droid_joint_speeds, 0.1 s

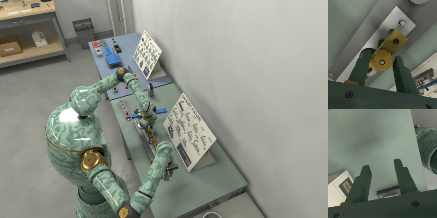R joints 115 79 -83 117 -129 138 86, 392 -387 211, 0 0 -100, -99 13 0, 38. L joints 118 12 -106 100 132 -90 47, 439 4 114, 0 0 -100, 89 46 0, 37. Torso joints 281. Base. Camera 182 -898 1252, 26 65 -71, 92 -39 -2

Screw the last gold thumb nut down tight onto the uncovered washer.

[0.00, 0.00, 0.00, 0.00, 0.00, 0.00, 0.00, 0.65, 0.31, -0.12, -0.37, -0.01, 0.14, 0.44, 1.67, 0.66, 0.000, 0.000, 0.000, 0.00]
